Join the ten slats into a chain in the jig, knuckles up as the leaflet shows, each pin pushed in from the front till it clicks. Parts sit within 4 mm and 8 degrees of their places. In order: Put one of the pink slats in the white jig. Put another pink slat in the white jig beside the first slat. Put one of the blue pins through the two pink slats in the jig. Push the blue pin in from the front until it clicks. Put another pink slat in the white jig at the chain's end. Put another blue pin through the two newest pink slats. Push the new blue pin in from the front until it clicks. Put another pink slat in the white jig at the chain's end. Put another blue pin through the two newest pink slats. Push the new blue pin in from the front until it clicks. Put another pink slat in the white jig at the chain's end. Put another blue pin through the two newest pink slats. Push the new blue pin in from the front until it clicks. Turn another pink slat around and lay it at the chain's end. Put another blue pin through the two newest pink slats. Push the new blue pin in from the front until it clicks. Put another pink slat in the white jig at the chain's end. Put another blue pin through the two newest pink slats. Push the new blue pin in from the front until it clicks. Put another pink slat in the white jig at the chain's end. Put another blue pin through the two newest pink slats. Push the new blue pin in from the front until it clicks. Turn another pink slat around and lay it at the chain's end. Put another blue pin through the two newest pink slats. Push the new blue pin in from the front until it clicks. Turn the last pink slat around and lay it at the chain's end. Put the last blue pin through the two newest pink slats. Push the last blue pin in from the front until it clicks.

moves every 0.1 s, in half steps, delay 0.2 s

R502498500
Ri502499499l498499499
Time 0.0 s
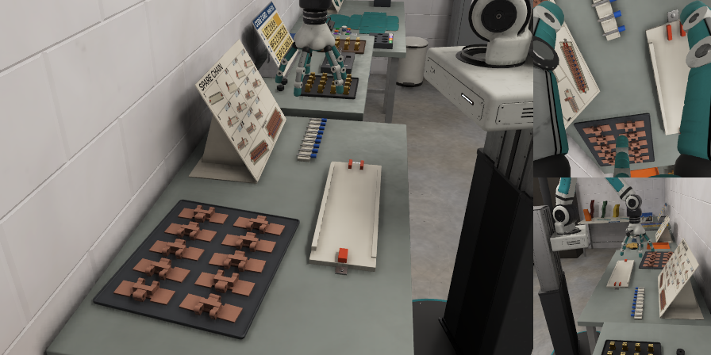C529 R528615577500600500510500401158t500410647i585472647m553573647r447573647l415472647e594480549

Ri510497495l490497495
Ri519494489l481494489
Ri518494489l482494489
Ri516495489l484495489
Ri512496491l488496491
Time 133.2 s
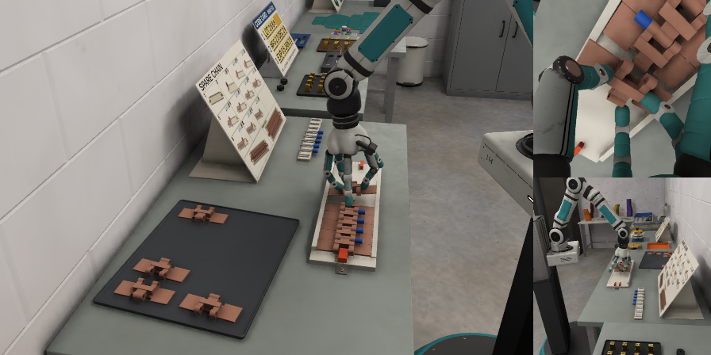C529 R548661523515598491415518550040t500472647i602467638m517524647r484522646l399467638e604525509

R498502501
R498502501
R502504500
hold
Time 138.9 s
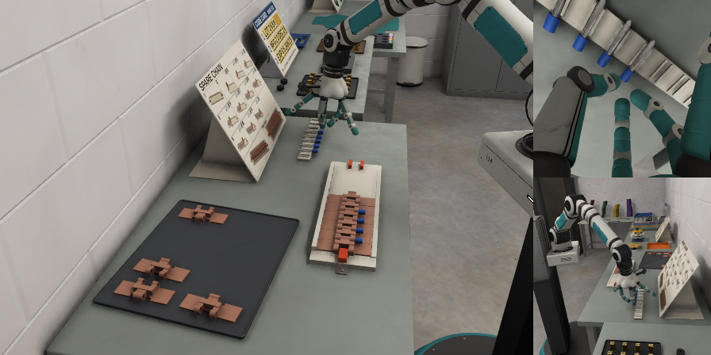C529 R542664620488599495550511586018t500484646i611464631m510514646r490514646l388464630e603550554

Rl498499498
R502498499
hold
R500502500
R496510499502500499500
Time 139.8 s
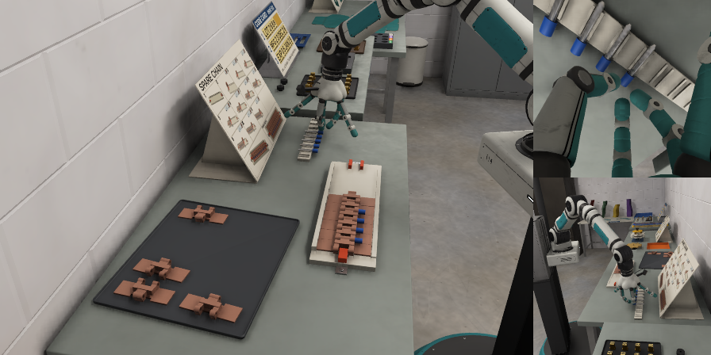C529 R541667620489599496550509586018t500484646i611464631m510514646r490514646l387463629e602552554

R502512499
hold
hold
Rt500501500m499499500r501499500
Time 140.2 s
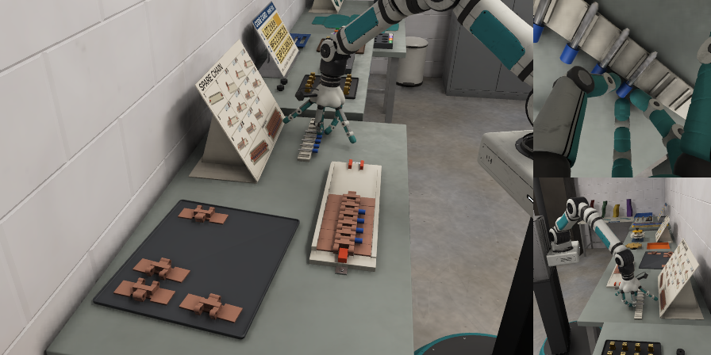C529 R540671620489599497550508586018t500484646i611464631m510514646r490514646l387463629e601554555

Rt500505500m497496500r502496500
hold
Rt500505500m497496500r503496500
Rt500499500r503496500
Rt500499500m500500499r503496500
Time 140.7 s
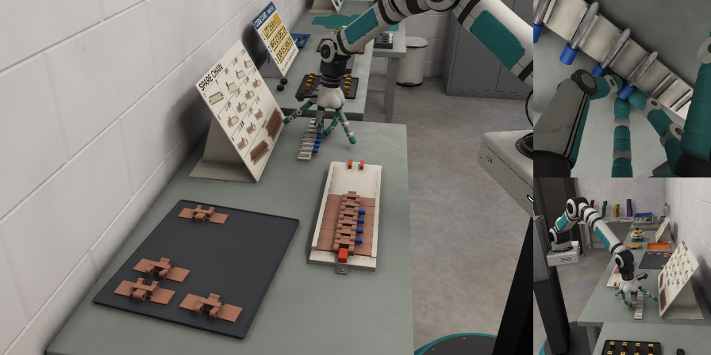C529 R540671620489599497550508586011t500487647i611464631m508511647r492511647l387463629e601554555

Rt500503499i501499499m498497499r501499499l501500500
Ri500499500l502501502
Rt500504498i499500501m498497499l502501502
hold
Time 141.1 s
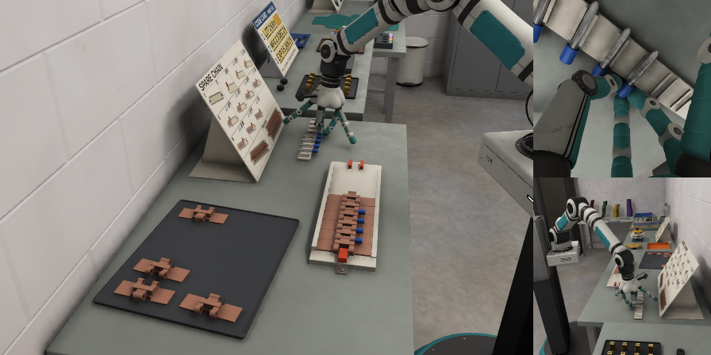C529 R540671620489599497550508586009t500486647i611464631m508511647r493508647l387463629e601554555

hold
Ri499501501l500500499
hold
R502494499
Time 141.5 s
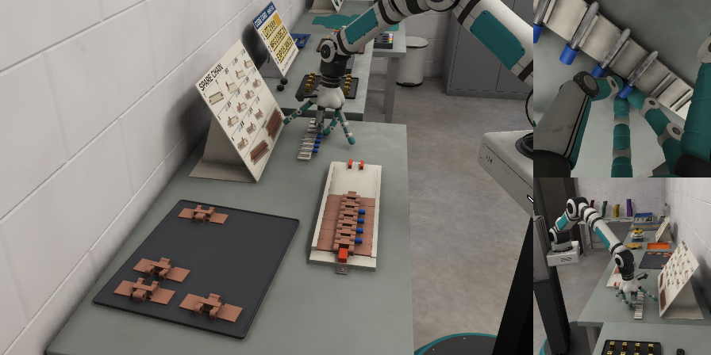C529 R540671620489599497550508586009t500488647i611464631m508511648r493509647l390464632e601554555

R502482499
R503468497t500502499i499500501l497499497
R502456492
R504454484
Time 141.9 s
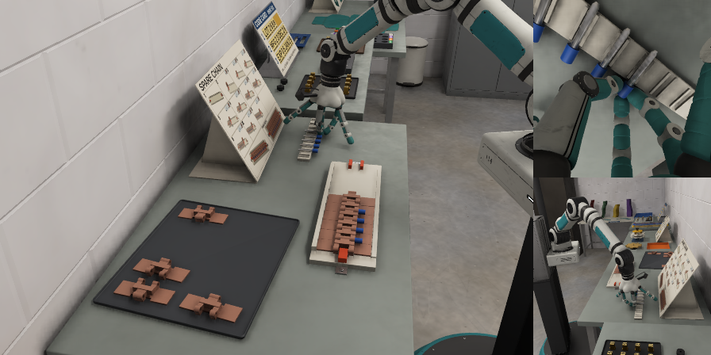C529 R540670620488599497550508586009t500488647i610465632m508511648r493509647l394466635e601553555

R511466464
R520480439500500498500
R525490409
R531496388500500498500
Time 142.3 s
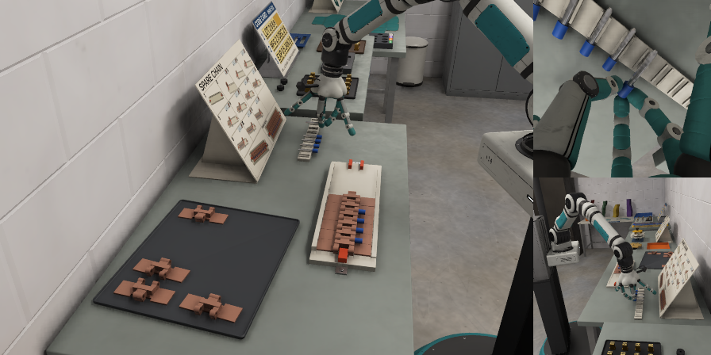C529 R541662617488599497550508586009t500488647i609465633m508511648r493509647l395466636e603547551

R536498377500502498500
R536498375500502498500
R536498375500500498500
R534498376501500496500
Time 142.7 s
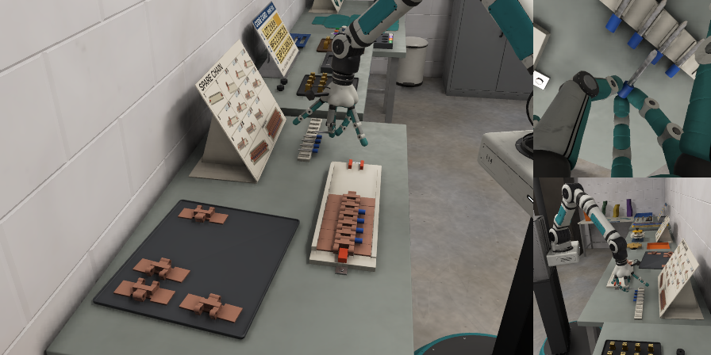C529 R547661595490599498550507586009t500488647i609465633m508511648r493509647l395466636e608534538

R534498376
R536500377499502498500
R536500377499502498500
R534498376500500498500
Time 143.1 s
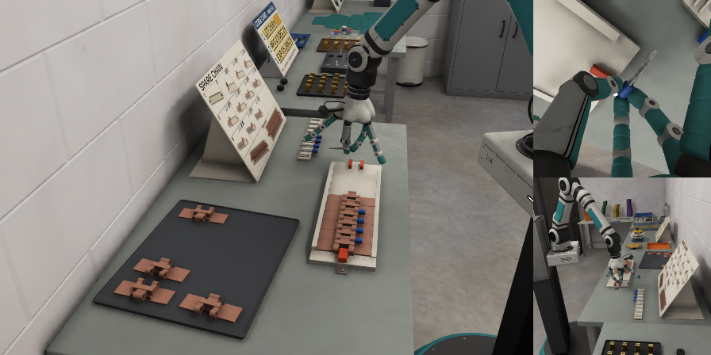C529 R554661568491600500551505586009t500488647i609465633m508511648r493509647l395466636e613524524

R534498376500500498500
R536500377
R535500381499502498500
R531500386
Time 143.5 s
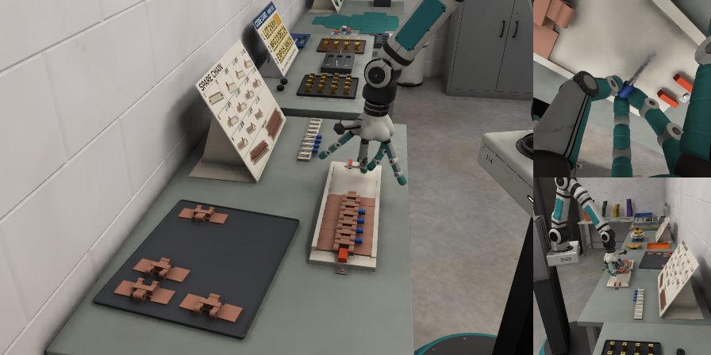C529 R561661541493600501551503586009t500488647i609465633m508511648r493509647l395466636e620518511

R524508407499500498500
R513518431499500498500
R502522459499500498500
R497522479499500498500
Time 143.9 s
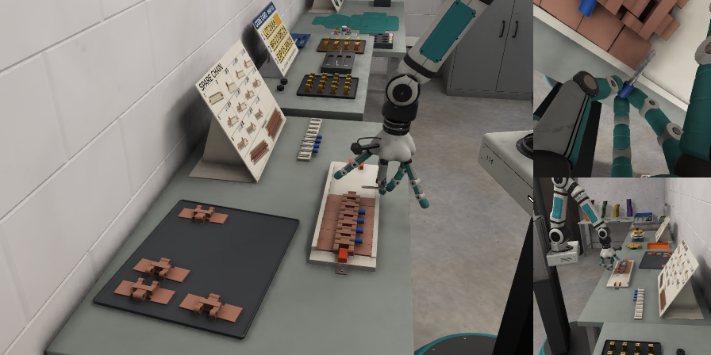C529 R568662518494600501552502585009t500488647i609465633m508511648r493509647l395466636e626515502

R496516491
R499510498
R500504500
hold
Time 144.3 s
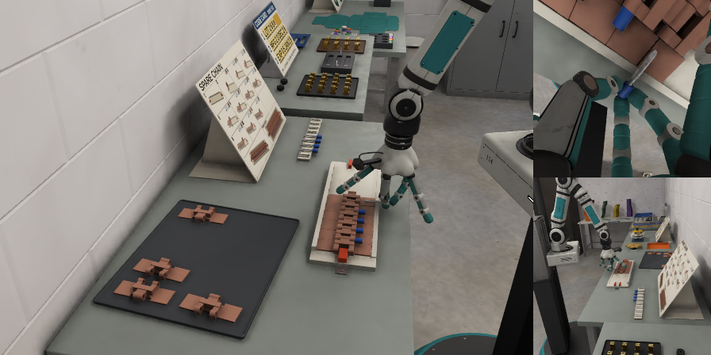C529 R568667511496600501552501585009t500488647i609465633m508511648r493509647l395466636e621517501

hold
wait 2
R499500504
hold
hold
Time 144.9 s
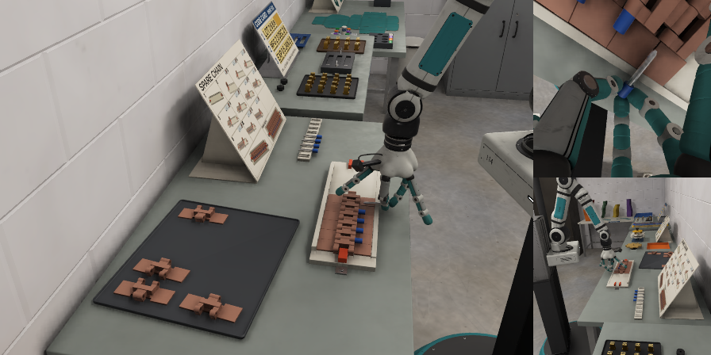C529 R567668511496600501552501585009t500488647i609465633m508511648r493509647l395466636e620517501

hold
R498498501499502496500
R495498503498504493500
R493500502
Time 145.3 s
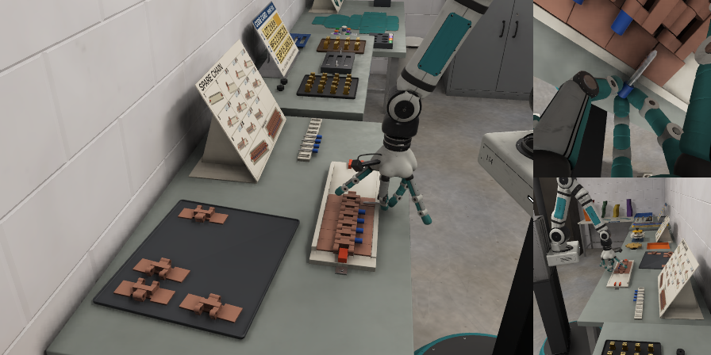C529 R567668511496600501552501585009t500488647i609465633m508511648r493509647l395466636e620517501

R493500502
R495500503
R495498503
R495498503
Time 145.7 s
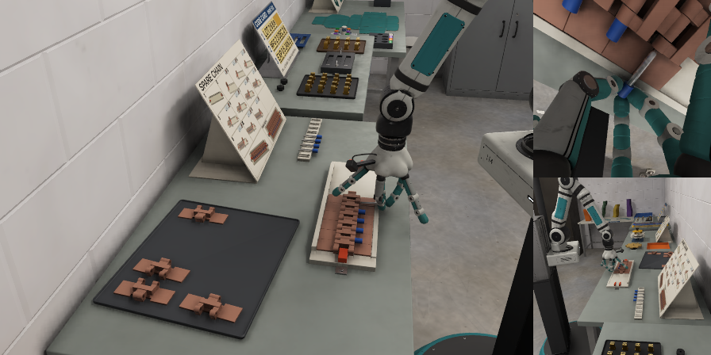C529 R565668512499600500554501584009t500488647i609465633m508511648r493509647l395466636e618518502

R493498502
hold
hold
hold
